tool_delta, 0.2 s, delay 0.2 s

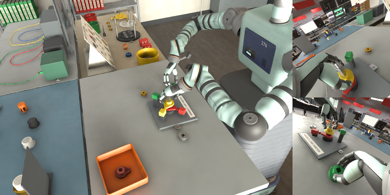R 91 731 951, 23 92 -32, -82 0 -57, 23, tips 13 22 104, 21 57 105, 6 58 105. L 55 673 767, -9 94 33, 96 0 27, 45, tips 13 -11 104, 20 -68 106, 6 -68 105. Base. Camera 754, -5 65 76, 100 7 0

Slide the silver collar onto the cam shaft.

R519500455500500500485t503521493i498489497m499490497 L515501434500500500503t500502500i500498500m500498500 B500500500
